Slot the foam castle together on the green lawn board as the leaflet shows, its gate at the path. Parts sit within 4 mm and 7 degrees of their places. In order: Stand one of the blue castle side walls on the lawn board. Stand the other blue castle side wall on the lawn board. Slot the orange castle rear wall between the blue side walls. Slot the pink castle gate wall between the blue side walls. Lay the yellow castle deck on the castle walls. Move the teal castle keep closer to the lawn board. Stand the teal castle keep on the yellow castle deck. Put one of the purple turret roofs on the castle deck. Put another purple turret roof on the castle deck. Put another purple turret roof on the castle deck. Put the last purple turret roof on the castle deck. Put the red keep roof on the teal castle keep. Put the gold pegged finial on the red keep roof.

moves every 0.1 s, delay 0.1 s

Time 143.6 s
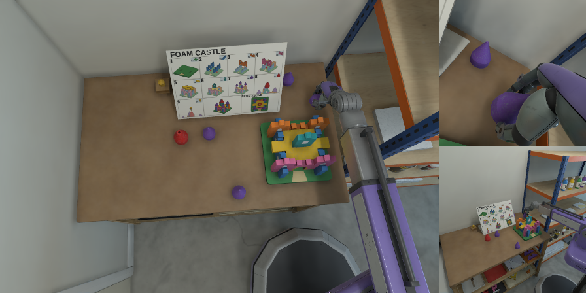C574 R593773374483599498513505599045t515515622i524575623m507575623r492529569l483530559e603718322

R477462491494501518500m499493498r500500496l501501499
R475462491494500518500
R475461491494499518500
R474461491494498518500
R474462491493496518500
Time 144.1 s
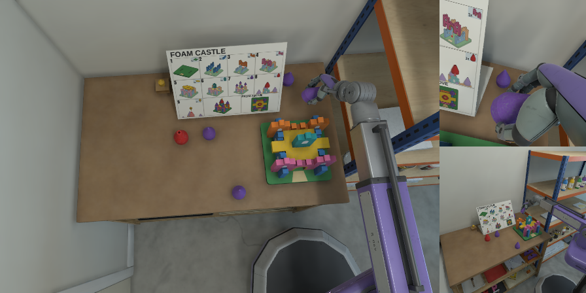C574 R578751369452587488510518598045t515515622i524575623m506575623r492528566l484531557e604703322

R474463491493495518500
R475463490493495518500
R475464490493494517500
R476464490493493517500
R477465490493492517500
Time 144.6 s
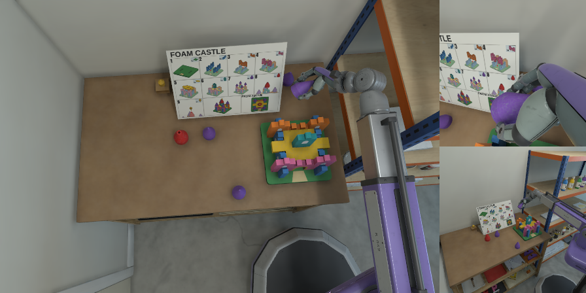C574 R563731364430566473493531595045t515515622i524575623m506575623r492528566l484531557e604693325

R479467490493492516500
R479467490493491516500
R480468489493491516500
R482469489493490515500
R484470490493489515500
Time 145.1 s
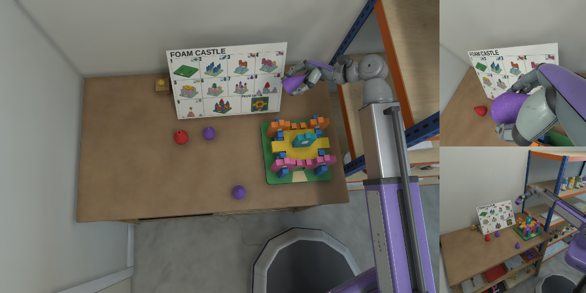C574 R551712358420540455469536588045t515515622i524575623m506575623r492528566l484531557e603688331

R485471490494489515500
R487474490494489514500
R489475490493489514500
R491478490493489514500
R492482491494489513500
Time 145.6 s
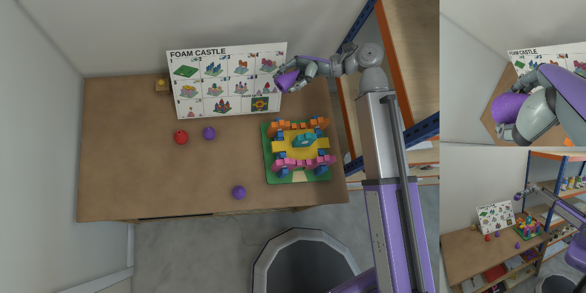C574 R544697352425513436443534574045t515515622i524575623m506575623r492528566l484531557e600688338

R494490493493489512500
R495501494493491510500
R497506496494494507500
hold
hold
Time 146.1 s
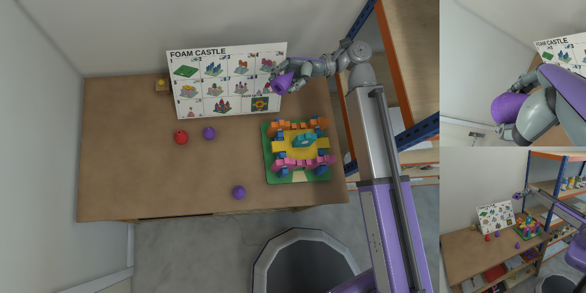C574 R541694348435493425427530561045t515515622i524575623m506575623r492528566l484531557e597695343

hold
R502501499504499498500
R502504499509497496500
R503507499512496494500
R504510499513496492500
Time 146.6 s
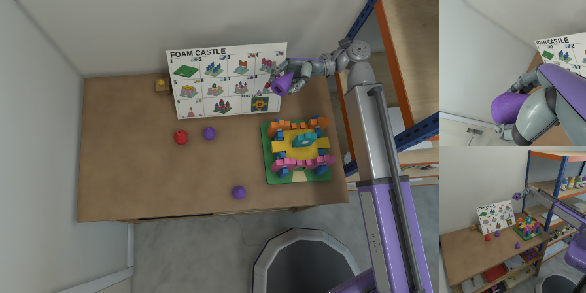C574 R542696348437502423426528561045t515515622i524575623m506575623r492528566l484531557e597692345

R505513499515496492500
R505514498516495492500
R505515497516495491500
R505515497516495491500
R505516498516495491500
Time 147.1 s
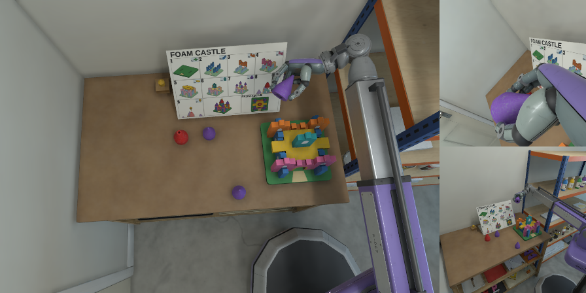C574 R544705348446533423425523562045t515515622i524575623m506575623r492528566l484531557e596688345

R505517498517495491500
R505517497517495491500
R505517497517495491500
R505517497516495491500
R505518496516495491500
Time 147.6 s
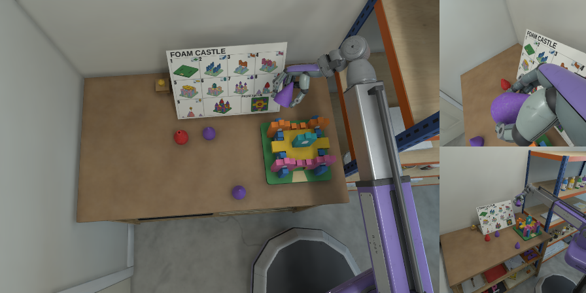C574 R547716347462564433422517561045t515515622i524575623m506575623r492528566l484531557e593686340

R505518496516495491500
R505518496516495491500
R505519496516495491500
R504520496517495491500
R504520496517495492500
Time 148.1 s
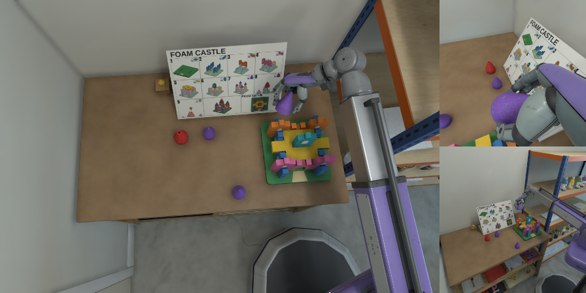C574 R551728346480586453419513558045t515515622i524575623m506575623r492528566l484531557e588687330

R505520496516495492500
R505520496516496491500
R503520497515496492500
R502521497513496493500
R502522497511497494500
